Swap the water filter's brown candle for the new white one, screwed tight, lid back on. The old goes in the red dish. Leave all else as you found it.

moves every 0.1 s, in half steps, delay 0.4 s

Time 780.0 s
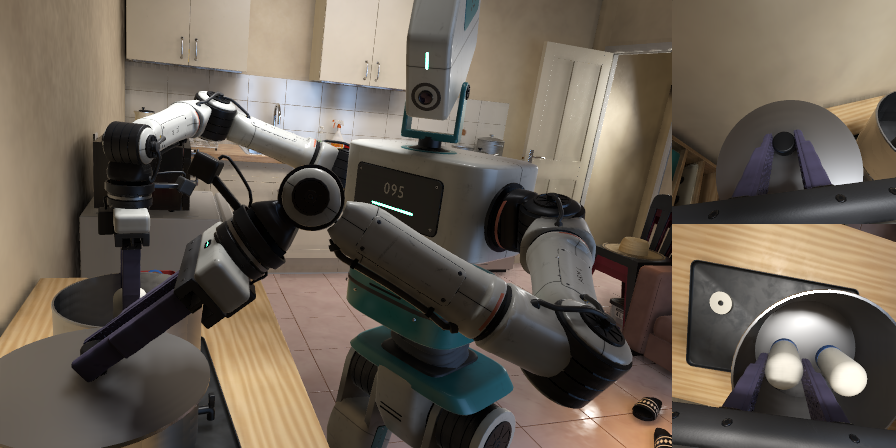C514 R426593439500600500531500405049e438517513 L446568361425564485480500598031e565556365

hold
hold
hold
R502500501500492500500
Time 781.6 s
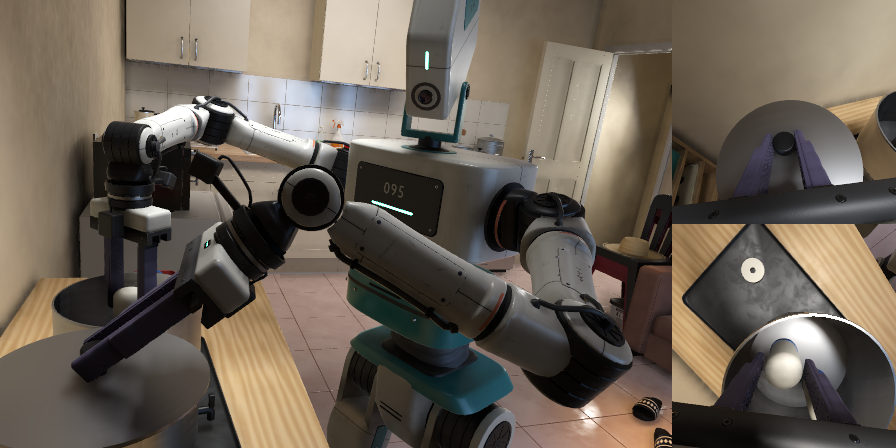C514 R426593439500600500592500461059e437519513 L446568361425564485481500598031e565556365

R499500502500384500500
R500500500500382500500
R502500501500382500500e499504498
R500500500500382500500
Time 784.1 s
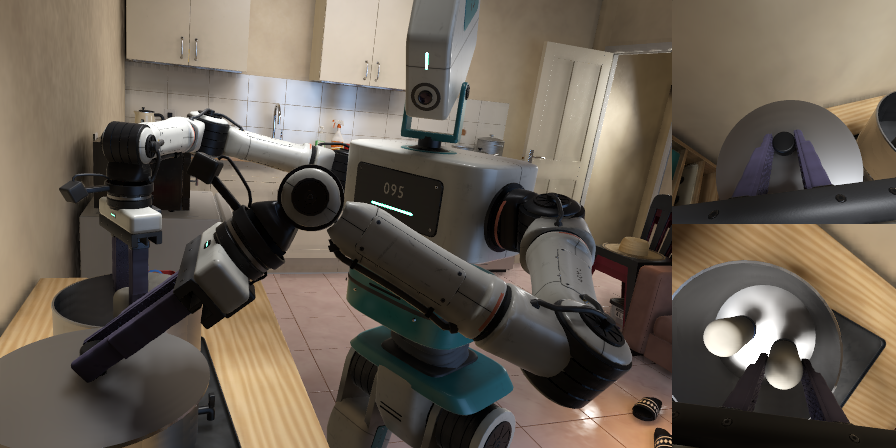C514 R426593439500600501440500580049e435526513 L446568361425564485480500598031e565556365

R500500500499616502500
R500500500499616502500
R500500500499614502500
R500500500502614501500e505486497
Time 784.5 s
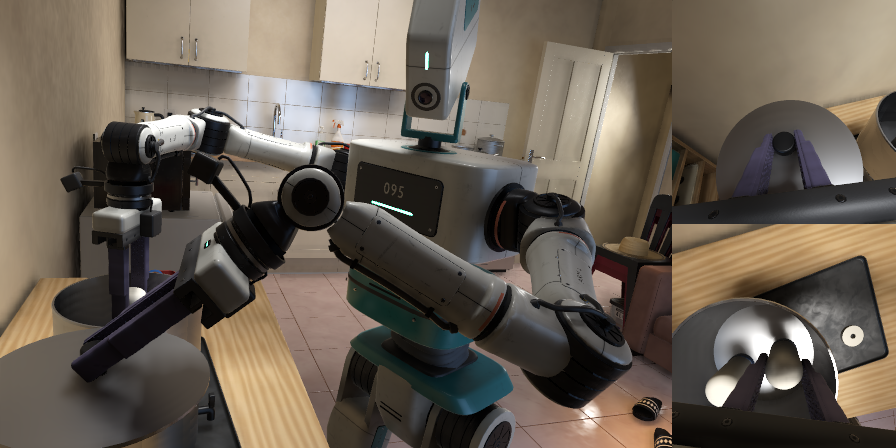C514 R426593439501600500521500598049e435525514 L446568361425564485480500598031e565556365

R500500500502614501500
R500500500502614501500
R500500500502614501500
R500500500502616501500
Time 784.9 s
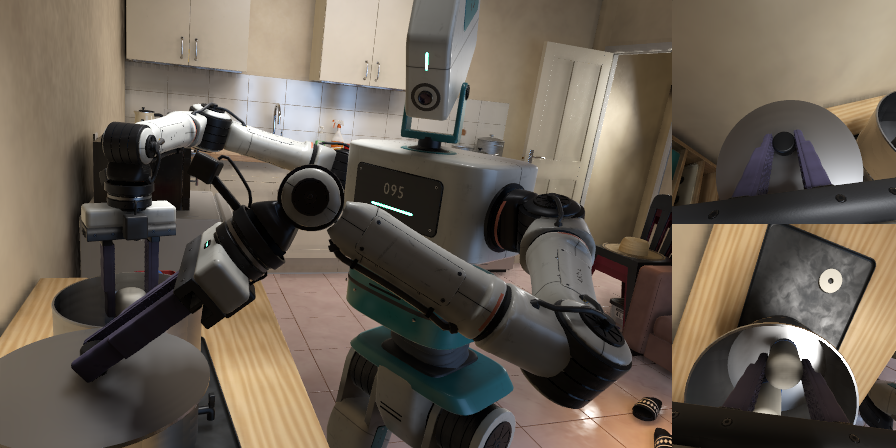C514 R426593439501600500588500547049e436523514 L446568361425564485480500598031e565556365

R500500500502616501500e506484495
R500500500502614501500
R500500500502614501500
R500500500500614500500e507482496
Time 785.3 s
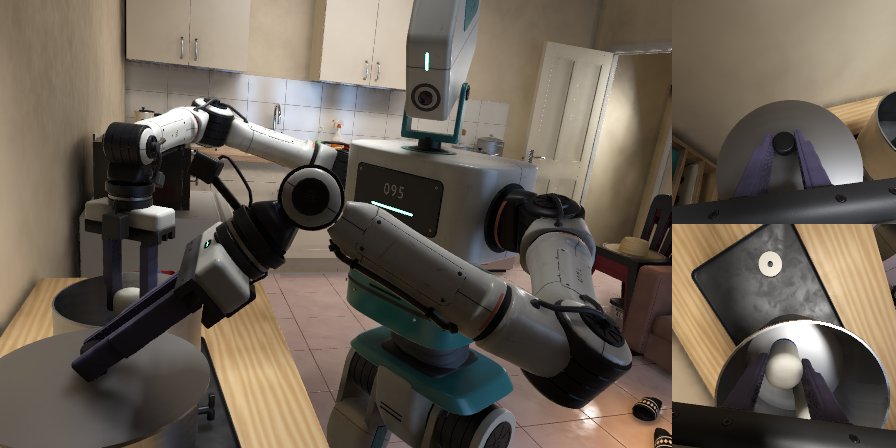C514 R426593439500600499593500464049e437521514 L446568361425564485480500598031e565556365

R500500500500614500500
R500500500501616498500
R500500500501616498500
R500500500500606500511
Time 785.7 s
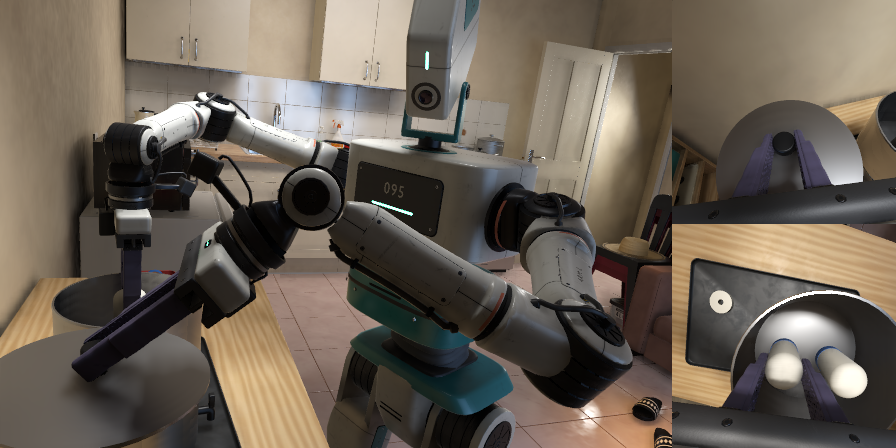C514 R426593439500600500533500405049e437518513 L446568361425564485480500598031e565556365

R500500500500566500500
R499500502501524498500
hold
hold
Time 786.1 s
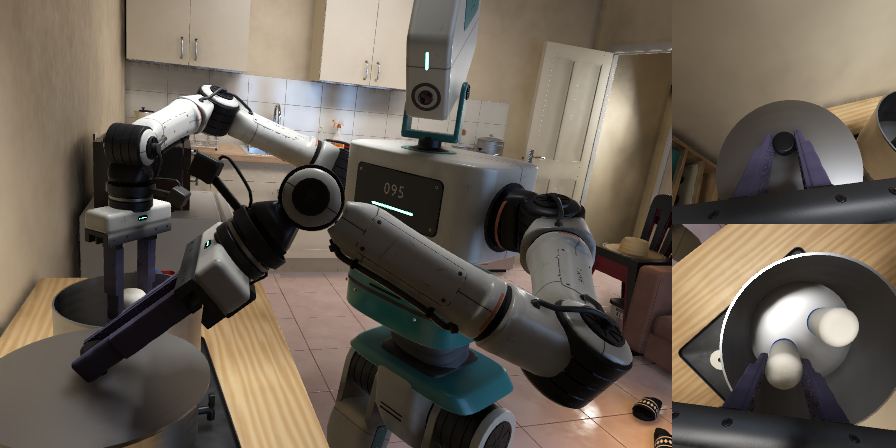C514 R426593439500600500449500414049e439514512 L446568361425564485480500598031e565556365

R500500500
R500500500500492500500
R502500501500450500500
R502500501500406500500e495510503
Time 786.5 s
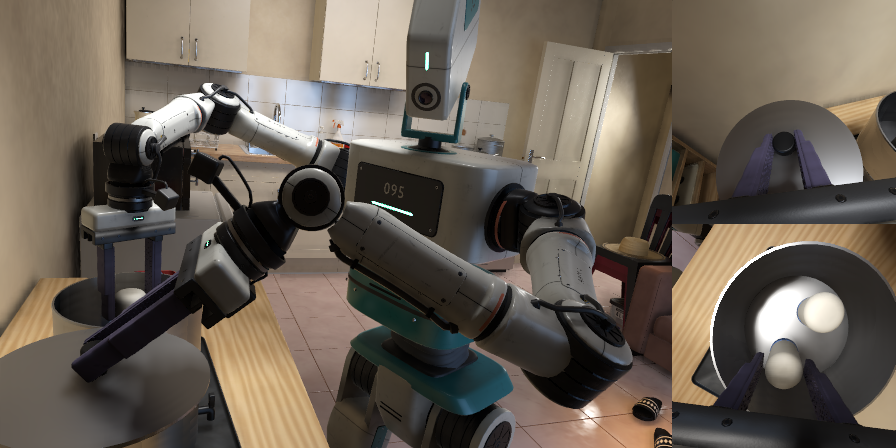C514 R426593439500600500433500425060e439513512 L446568361425564485480500598031e565556365

R500500500500386500500
R500500500500382500500
R500500500500382500500
R500500500500384500500e497508503
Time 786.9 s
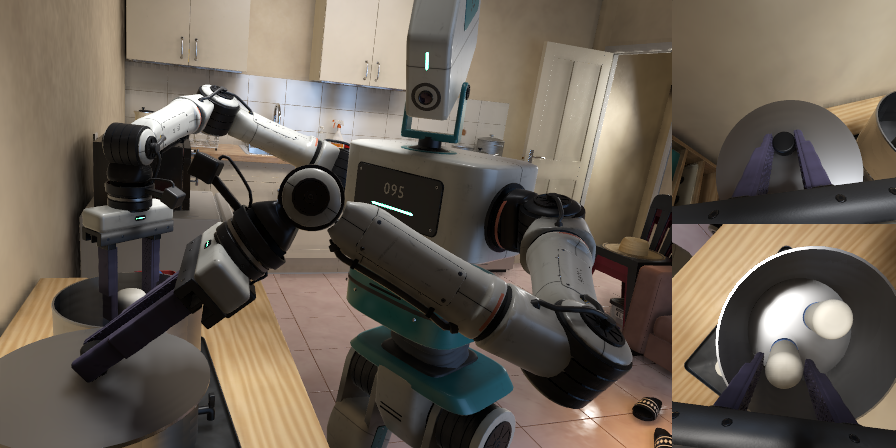C514 R426593439500600500455500411060e439514512 L446568361425564485481500598031e565556365

R500500500500384500500
R500500500500382500500
R500500500500382500500
R500500500500382500500
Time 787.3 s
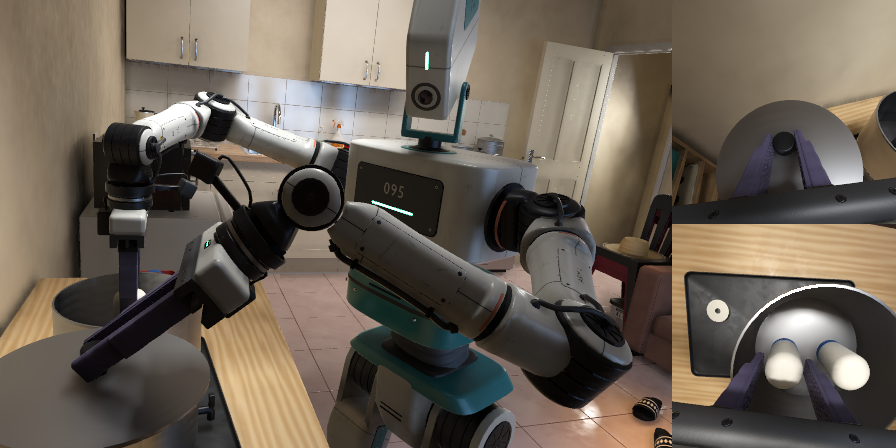C514 R426593439500600500540500408060e438517513 L446568361425564485481500598031e565556365

R500500500500382500500
R500500500500382500500
R500500500501382498500e499506498
R500500500500382500500
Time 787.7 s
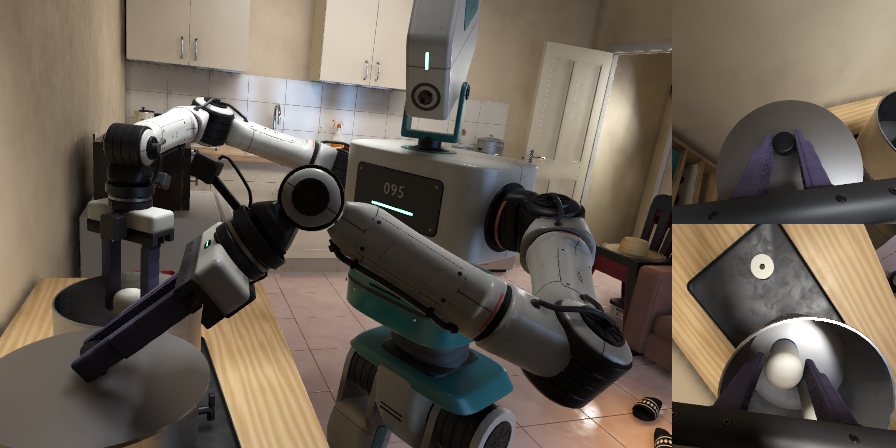C514 R426593439500600500596500474060e437520513 L446568361425564485481500598031e565556365

R500500500500384500500
R499500502500384500500
R500500500500382500500
R502500501500382500500
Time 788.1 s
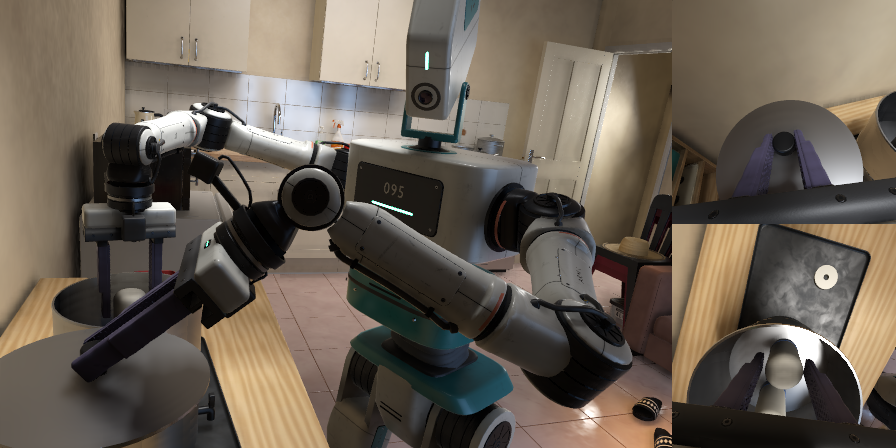C514 R426593439500600500581500559060e436523514 L446568361425564485480500598031e565556365

R502500501502382501500e501502498
R500500500500390500460
R501498498500432500460
R500500500500476500460
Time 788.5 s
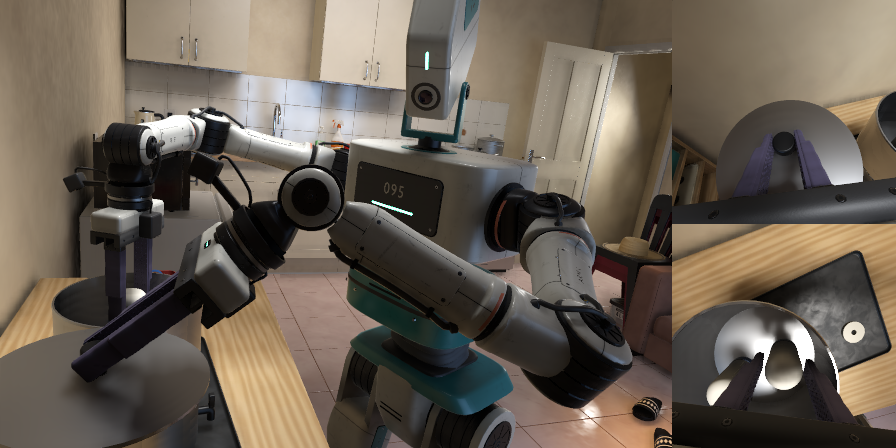C514 R426593439500600500506500600060e435525514 L446568361425564485481500598031e565556365

hold
R500500500500500500460
R500500500500502500490
R500500500500502500490
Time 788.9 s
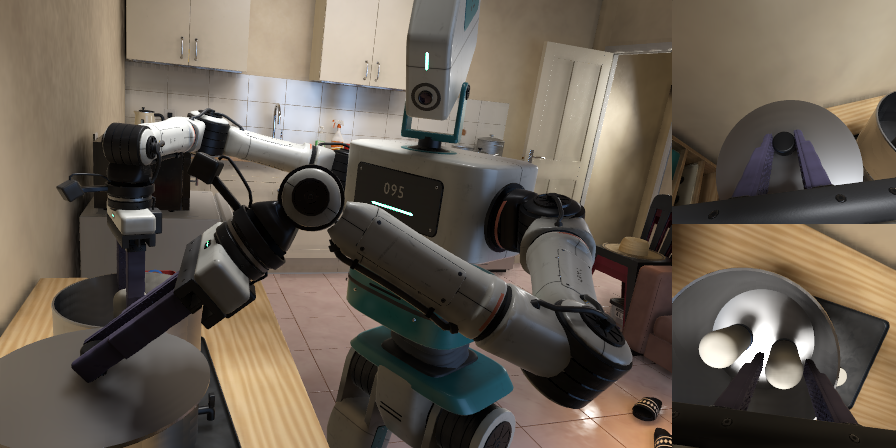C514 R426593439500600500445500584060e435526514 L446568361425564485480500598031e565556365

R500500500500500500490
hold
hold
hold
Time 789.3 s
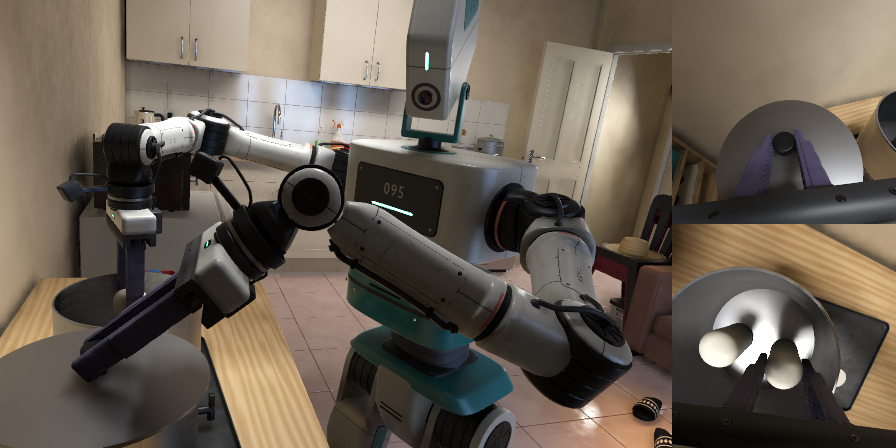C514 R426593439500600500445500584049e435526514 L446568361425564485480500598031e565556365

hold
R500500500500548500500
R500500500500596500500
R500500500500612500500
R500500500500614500500e503486497
R500500500500616500500
R500500500500614500500
R500500500500614500500
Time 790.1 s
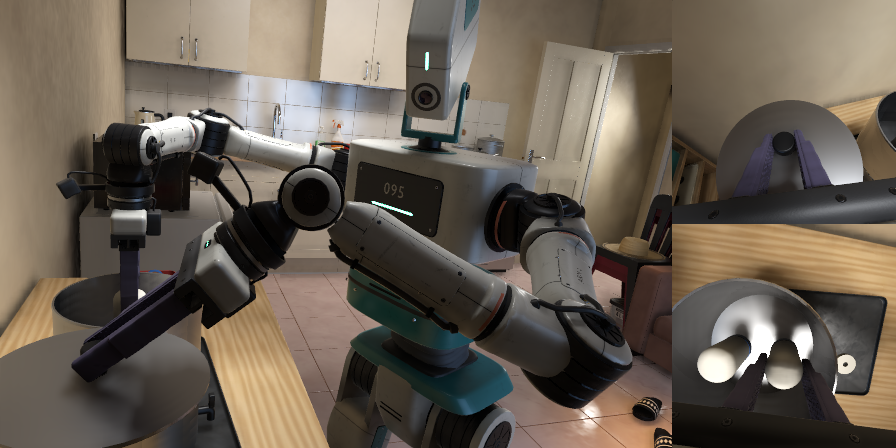C514 R426593439500600500478500597049e435526514 L446568361425564485480500598031e565556365

R500500500500614500500
R500500500500614500500e504484499
R500500500500616500500
R500500500500616500500
